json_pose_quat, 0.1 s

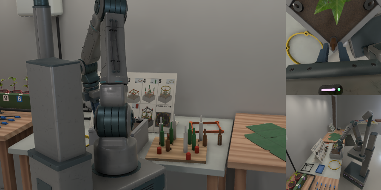R 266 356 912, 15 -3 -99, -24 -97 -1, 24. Base. Camera -651 -845 1367, 69 69 -24, 70 -71 -3
{"arm": {"position": [0.266, 0.356, 0.912], "rotation": [0.006, 0.990, -0.123, 0.075], "gripper": 0.024}, "base": [0.000, 0.000, 0.000]}

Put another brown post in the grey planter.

{"arm": {"position": [0.266, 0.356, 0.913]}}
